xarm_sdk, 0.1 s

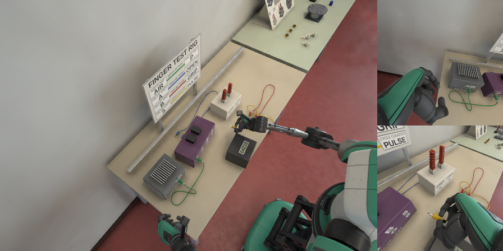R 593 -171 136, 37 34 -86, 35 -91 -21, 0, tips 18 35 106, 19 56 108, 7 45 62, -10 43 56, -22 42 51. L 553 371 244, 18 -62 -77, -89 -43 14, 12, tips 17 -28 106, 18 -66 108, 7 -44 74, -10 -40 66, -21 -39 60. Base. Camera 369 454 1185, 35 -40 -85, -80 -60 -5
right.set_servo_cartesian([593.0, -171.2, 136.2, -166.2, -27.0, 14.8])
right.set_gripper_position(3)
right.move_thumb(17.7, 35.1, 106.2)
right.move_index(19.2, 55.6, 108.1)
right.move_middle(6.7, 45.3, 62.2)
right.move_ring(-10.0, 42.9, 55.9)
right.move_little(-21.9, 42.1, 50.8)
left.set_servo_cartesian([553.2, 370.9, 244.1, 170.0, -38.7, -58.1])
left.set_gripper_position(103)
left.move_thumb(16.9, -28.1, 105.9)
left.move_index(17.5, -65.9, 107.7)
left.move_middle(6.6, -43.7, 74.3)
left.move_ring(-9.8, -40.3, 66.1)
left.move_little(-21.5, -39.0, 59.6)
base.move(0.0, 0.0, 0.0)

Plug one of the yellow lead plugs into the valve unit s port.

right.set_servo_cartesian([604.5, -143.3, 135.9, -163.7, -28.5, 3.5])
right.set_gripper_position(0)
right.move_thumb(19.6, 47.1, 100.0)
right.move_index(21.3, 42.6, 100.0)
right.move_middle(6.7, 45.1, 62.7)
right.move_ring(-10.3, 42.4, 56.2)
right.move_little(-21.3, 41.3, 51.3)
left.set_servo_cartesian([552.8, 370.4, 244.4, 170.0, -38.8, -58.1])
left.set_gripper_position(105)
left.move_thumb(16.8, -27.5, 106.3)
left.move_index(17.8, -65.8, 107.7)
left.move_middle(6.6, -43.8, 73.5)
left.move_ring(-9.9, -40.5, 65.5)
left.move_little(-21.0, -39.1, 58.8)
base.move(0.0, 0.1, 0.0)
